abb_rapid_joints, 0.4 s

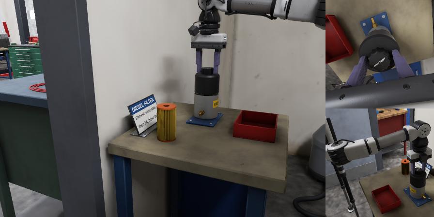R joints -12 97 -86 60 -86 97 -92, 722 441 184, 0 0 -100, 27 96 0, 51. Torso joints 655. Base. Camera -194 339 324, 92 27 -30, 28 -96 -1
MoveAbsJ [-12.4,96.8,-85.8,59.6,-86.1,97.0,-91.7], vmax, fine, tool0;
g_MoveTo 50.6;
Set_torso [655.5];
Set_base [0.0,0.0,0.0];

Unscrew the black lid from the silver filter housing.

MoveAbsJ [-12.2,95.9,-84.8,60.0,-87.3,97.2,-38.2], vmax, fine, tool0;
Set_torso [659.2];
